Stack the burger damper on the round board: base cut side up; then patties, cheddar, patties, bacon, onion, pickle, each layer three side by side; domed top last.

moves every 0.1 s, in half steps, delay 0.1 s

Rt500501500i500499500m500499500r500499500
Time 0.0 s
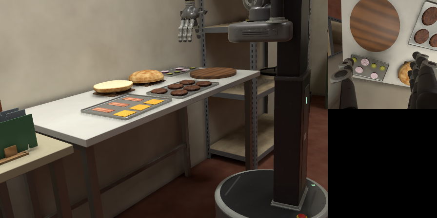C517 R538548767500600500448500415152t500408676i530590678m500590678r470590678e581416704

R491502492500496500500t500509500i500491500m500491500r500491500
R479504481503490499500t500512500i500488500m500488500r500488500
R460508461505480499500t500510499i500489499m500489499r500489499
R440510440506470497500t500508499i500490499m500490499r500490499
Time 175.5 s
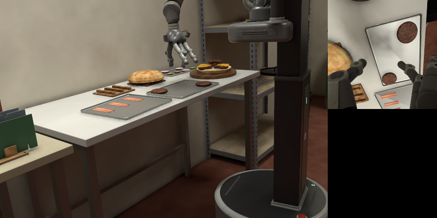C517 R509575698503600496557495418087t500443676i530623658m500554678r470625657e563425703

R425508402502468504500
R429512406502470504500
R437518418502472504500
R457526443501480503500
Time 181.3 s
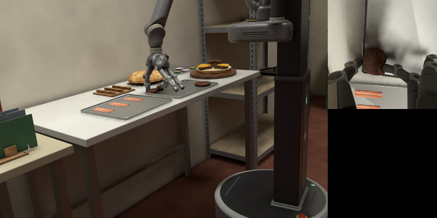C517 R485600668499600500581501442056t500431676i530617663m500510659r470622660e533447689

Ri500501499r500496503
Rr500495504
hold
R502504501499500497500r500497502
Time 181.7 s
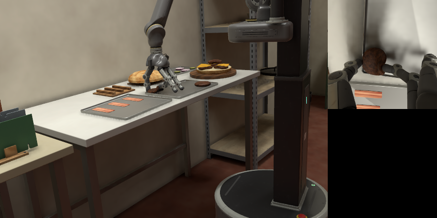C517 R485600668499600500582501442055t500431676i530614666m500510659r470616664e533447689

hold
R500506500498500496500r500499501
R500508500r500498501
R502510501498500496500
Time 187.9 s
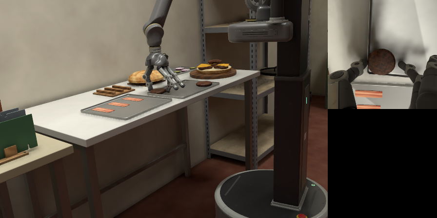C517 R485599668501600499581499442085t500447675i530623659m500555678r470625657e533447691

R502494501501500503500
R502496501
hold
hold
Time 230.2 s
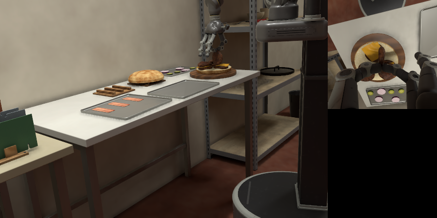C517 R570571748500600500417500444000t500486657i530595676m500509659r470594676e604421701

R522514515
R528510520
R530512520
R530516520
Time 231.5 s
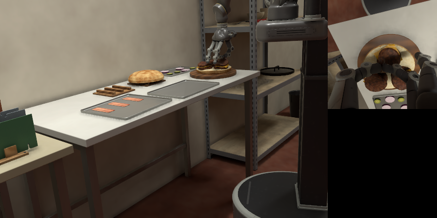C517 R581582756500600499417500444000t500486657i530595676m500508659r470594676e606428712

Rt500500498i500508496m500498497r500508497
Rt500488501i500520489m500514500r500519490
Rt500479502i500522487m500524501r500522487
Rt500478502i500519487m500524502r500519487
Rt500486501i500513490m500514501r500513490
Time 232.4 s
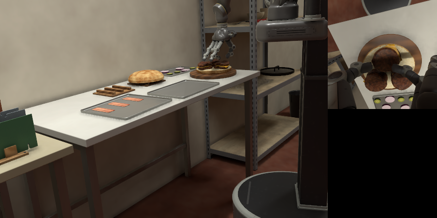C517 R581582756500600500417500444048t500463659i530624657m500534660r470624658e606428712

hold
hold
R500486500
R500470500
R501452498
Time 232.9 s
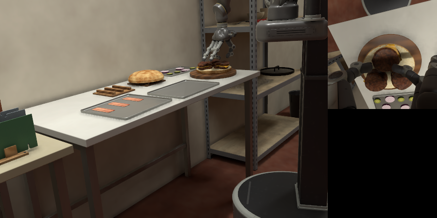C517 R581581756500600500417500444047t500464658i530625657m500534660r470624658e607427711

R501442498
R500446500
R500462500
R500480500
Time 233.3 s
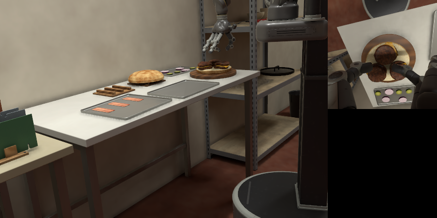C517 R581569756500600500417500444047t500464658i530625657m500534660r470624657e610421704

hold
hold
hold
B504500501
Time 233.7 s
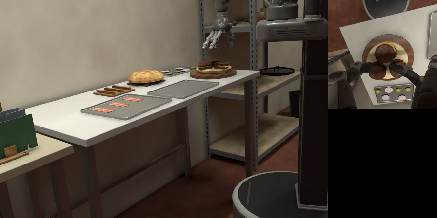C517 R581567756500600500417500444047t500464658i530625657m500534660r470624657e611420703

B514500506
B529500514
B542501526
R491502499 B551502532
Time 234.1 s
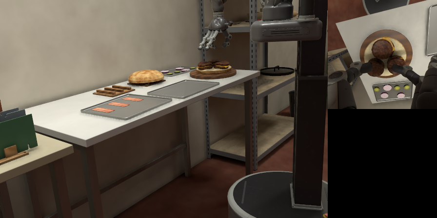C517 R573567758500600500417499444047t500464658i530625657m500534660r470624657e605420705

B556503533
B556503531
B551503527
B542503522
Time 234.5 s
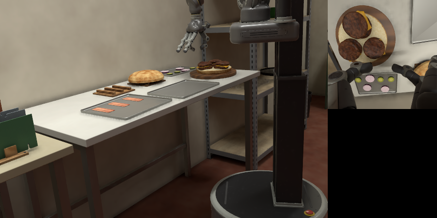C517 R541567759500600500422500438047t500464658i530625657m500534660r470624657e578420708

B529503516
R504498500 B514502508
hold
hold
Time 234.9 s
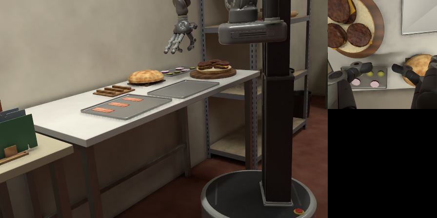C517 R526567758501600500425500434047t500464658i530625657m500534660r470624657e562420709

hold
hold
hold
hold
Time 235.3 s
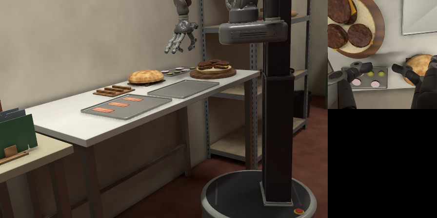C517 R527567758500600500424500435047t500464658i530625657m500534660r470624657e563420709

R493490489t500500501m500499500 B500500500
R481484473t500502500i500499501m500495498r500499500
R463492444500498500500i500500499m500498500r500500499
R448504422500496500500i500499501m500496499r500499500
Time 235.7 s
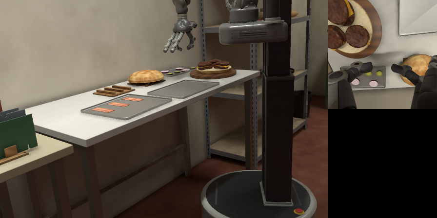C517 R524565754500600500424500435044t500464658i530625657m500531659r470623658e563419707

R438510407500496500500i500501499m500501501r500502499
R432510397500496500500i500504497
R432510394500496500500i500502498
R431510396500496500500m500501500
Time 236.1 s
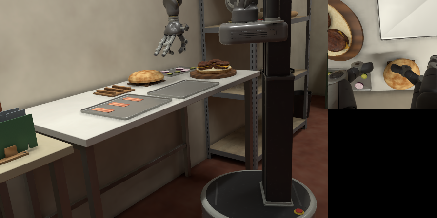C517 R510567732500600500427500432043t500465658i530624658m500531660r470625656e557417699

R431510398
R432510397499496502500
R432510397499494502500
R431510396
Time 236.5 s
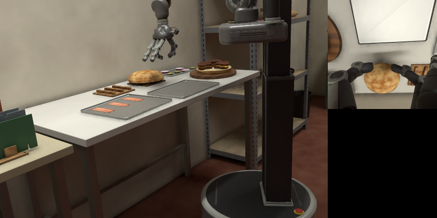C517 R495569710500600500428501430043t500465658i530624657m500532660r470624658e548418690

R431510396498496499500
R432510397
R431510396499496502500
R432510397499496502500
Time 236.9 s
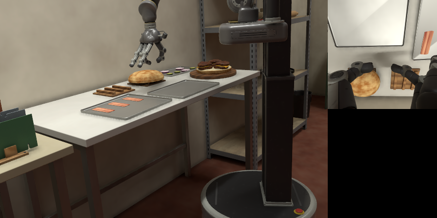C517 R479571686501600500430501428043t500465658i530624657m500532660r470624658e537422681

R432510397499496502500
R430510397499496502500
R431510396499494502500
R432510397
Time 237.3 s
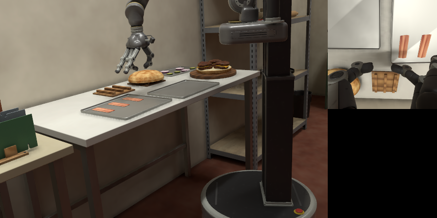C517 R463574663501600500433501426043t500465658i530624657m500532660r470624658e527428671

R432510397499496502500
R431512398499496502500
R431512398499496502500
R431510396499496502500
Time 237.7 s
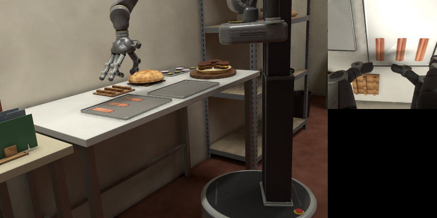C517 R448576640501600500435501424043t500465658i530624657m500532660r470624658e517437660

R432510397501496503500
R434512398501496503500
R436524403499496502500
R442536416499496502500
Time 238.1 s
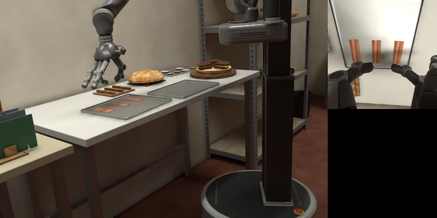C517 R433579617501600501437501422043t500465658i530624657m500532660r470624658e508450648

R459540439
R476534465499498502500
R489520487
hold
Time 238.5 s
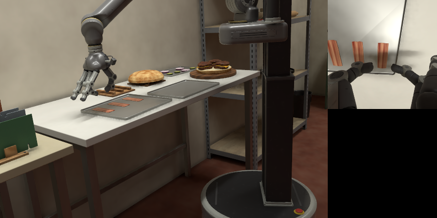C517 R425587606501600501438501421043t500465658i530624657m500532660r470624658e502466639

hold
hold
hold
R498516503
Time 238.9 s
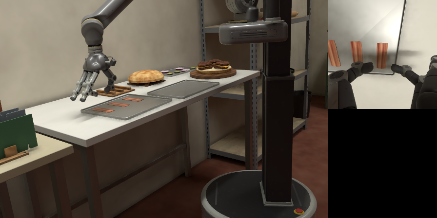C517 R425587605500600500438500421043t500465658i530624657m500532660r470624658e502466639

R497532505
R494550506
R494558506
R497554505
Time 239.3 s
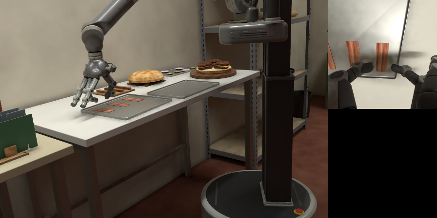C517 R424595606501600500438501421043t500465658i530624657m500532660r470624658e500471639

R499540502
R500528500
R501520498
R500512500
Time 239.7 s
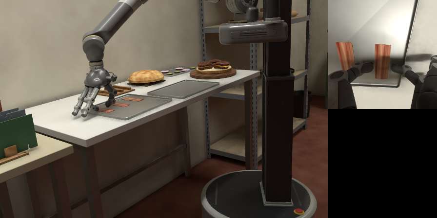C517 R424604607501600500438501421043t500465658i530624657m500532660r470624658e498478638

hold
hold
hold
Rt500506500m500495500
hold
